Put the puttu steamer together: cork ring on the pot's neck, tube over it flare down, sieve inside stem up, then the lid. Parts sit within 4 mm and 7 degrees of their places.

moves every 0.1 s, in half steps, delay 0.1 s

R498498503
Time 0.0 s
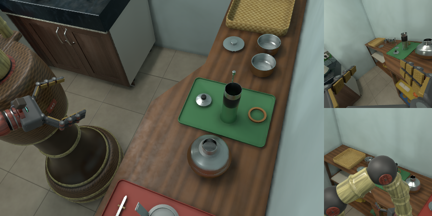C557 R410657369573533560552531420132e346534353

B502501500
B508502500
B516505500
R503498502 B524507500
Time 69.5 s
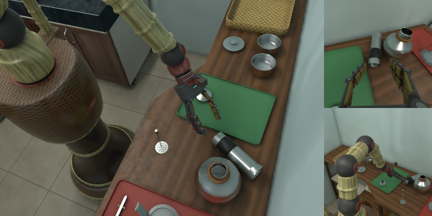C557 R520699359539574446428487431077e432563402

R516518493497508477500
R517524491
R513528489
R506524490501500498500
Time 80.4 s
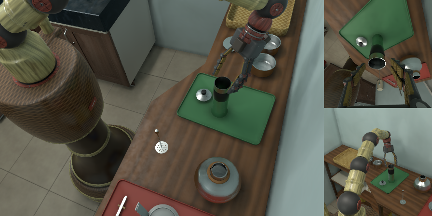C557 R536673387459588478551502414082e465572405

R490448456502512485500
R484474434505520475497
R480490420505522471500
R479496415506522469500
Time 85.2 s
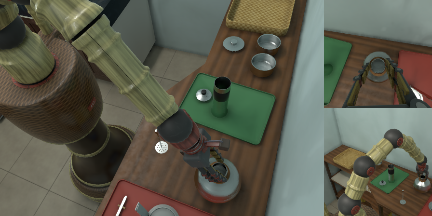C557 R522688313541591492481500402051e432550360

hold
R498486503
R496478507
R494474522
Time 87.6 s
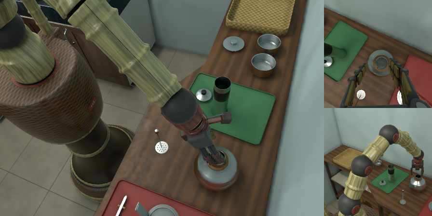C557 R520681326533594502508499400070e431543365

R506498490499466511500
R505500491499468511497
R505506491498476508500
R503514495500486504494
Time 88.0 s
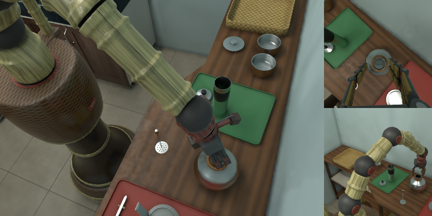C557 R521681323523597508534500406070e435548362

R501522498
R500524500500498500491
R497526501
R497522501
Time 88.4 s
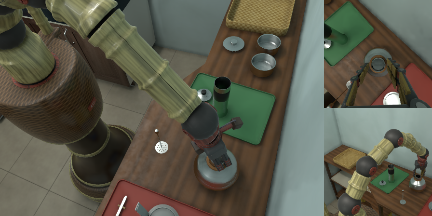C557 R522687323521597509539501408061e437552360

R497512501
hold
R499498502
R498498503498500499478
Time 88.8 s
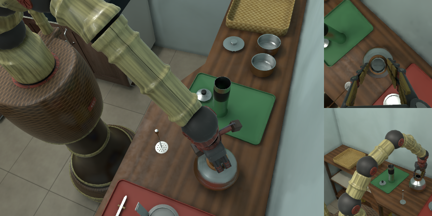C557 R522689323521597509539500408061e438554360

hold
R497496501500500500500
hold
hold
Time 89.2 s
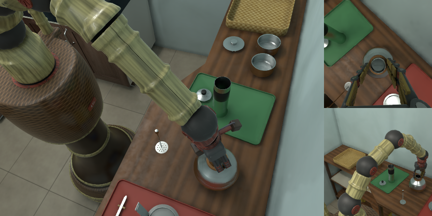C557 R522689323521597509539500408060e438554360

hold
hold
hold
hold
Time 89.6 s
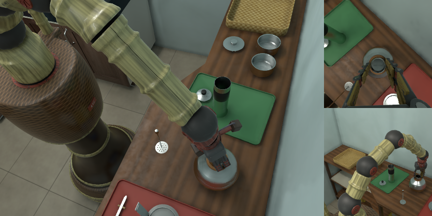C557 R522689323521597509538500408051e438554360

hold
hold
hold
R495496509
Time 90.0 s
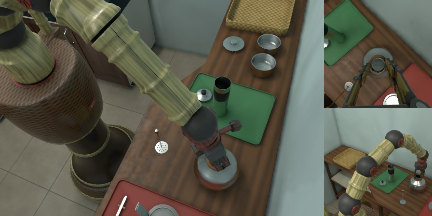C557 R522689323521597509538500408051e438554360

R492496514
R489496519
R488496521
R490496522
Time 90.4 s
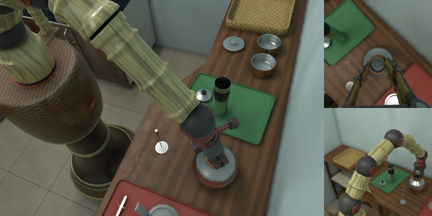C557 R521689325521597509538500408051e438553361

R491496520
R489496519
R489496519
R489496519
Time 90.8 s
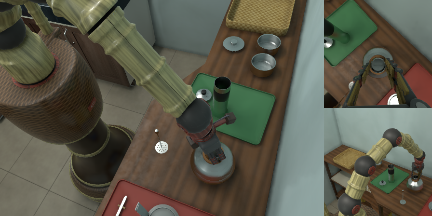C557 R519689329521597509538500408051e437551363

R490496517
R491496516
R493496512
R495496509
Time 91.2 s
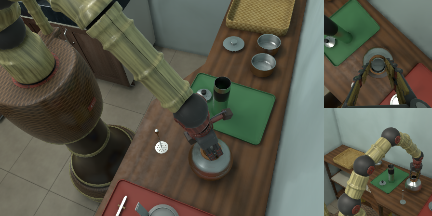C557 R518689332521597509538500408051e437550364

hold
hold
hold
R497496501500500500515
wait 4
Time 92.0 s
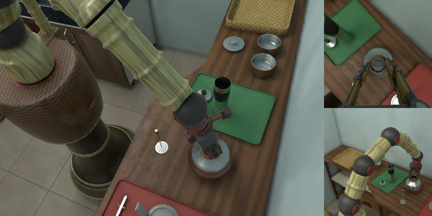C557 R518689333521597509538500408051e436549365

hold
hold
hold
hold
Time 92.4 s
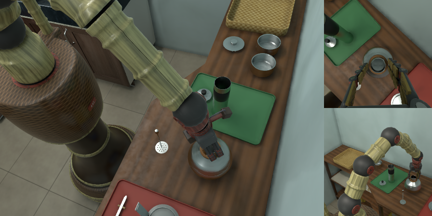C557 R517689333521597509538500408066e436549365

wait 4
R498496499
hold
hold
hold
R497482501501500498500
R498466503501502498500
R500442509500504496500
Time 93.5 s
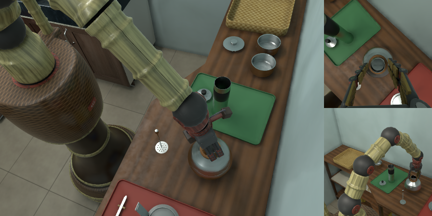C557 R518688332522597509538500408066e436549365

R502430522501504494504
R513430546502506492500
R520444575503506495508
R526458593503506495500
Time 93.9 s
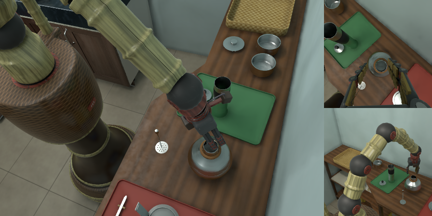C557 R519675339526596509535499406067e431540369

R528466598504506493508
R528470598504506493500
R527468595502506492504
R527466595502506492500
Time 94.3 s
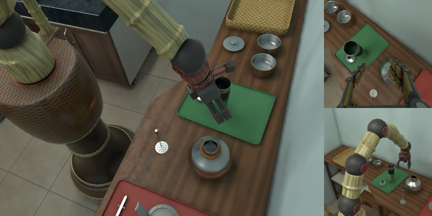C557 R525669356530595509531500405077e430535380

R524466596504506493504
R524470596504506493500
R525480590504506493500
R518510570504504493500
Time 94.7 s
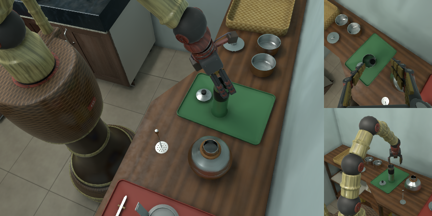C557 R532662379536593509526499403084e428530391

R511536543504504493500
R502544517503504495500
R499530502
R497514498
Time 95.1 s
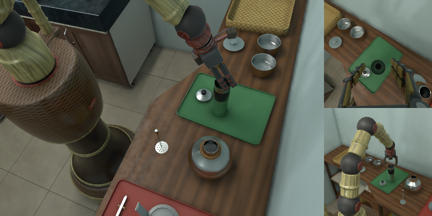C557 R534669387539591509523500403084e431533395

R497502498501500498500
hold
hold
hold
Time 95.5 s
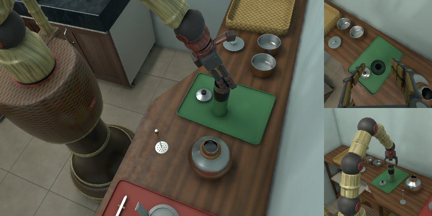C557 R534671387540591509523500403084e432534395

hold
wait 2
R495496497
hold
hold
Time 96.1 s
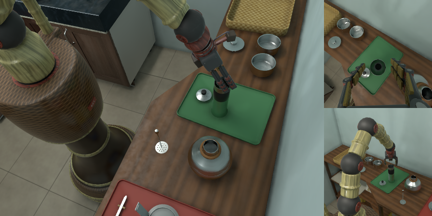C557 R534671387540591510523500403084e432534395

hold
R495510497501500498500
R494526499502500497493
R494546499
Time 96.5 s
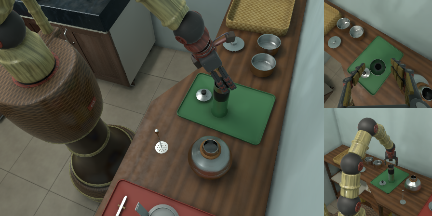C557 R534673387541591510523500403084e432535394

R497556498499500497489
R497562498
R496558500500500500487
R494546499
